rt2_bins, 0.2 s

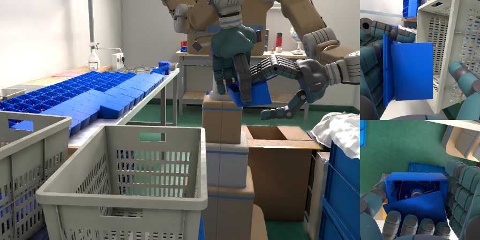R 622 50 1026, -11 18 -98, -97 -23 7, 93, tips 0 -66 180, 43 53 183, 14 53 183, -14 53 183, -43 53 183. L 612 118 1013, -10 -94 -34, -11 35 -93, 103, tips 0 67 180, 43 -62 184, 14 -62 184, -14 -62 184, -43 -62 184. Camera 1630 8 1204, -96 -12 -27, -13 99 1

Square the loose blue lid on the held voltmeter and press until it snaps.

0 128 128 128 128 128 128 127 128 128 128 128 128 128 128 128 128 128 128 128 128 128 128 125 130 129 132 121 150 85 128 128 128 128 126 128 128 126 128 128 128 128 128 128 128
